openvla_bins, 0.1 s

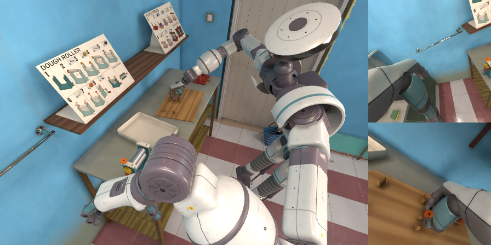R -68 -204 1673, -1 75 67, -90 -30 32, 20, tips 21 35 153, 34 75 155, 9 76 155. L -140 225 499, 0 74 67, 100 1 -1, 119, tips 21 14 152, 30 -130 154, 6 -130 154. Base. Camera 1796, 0 -75 -67

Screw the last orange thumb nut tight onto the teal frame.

128 128 128 128 128 128 11 128 128 128 128 128 128 128 128 128 128 128 128 128 128 128 255 128 128 128 128 128 128 128 128 128 128 128 128
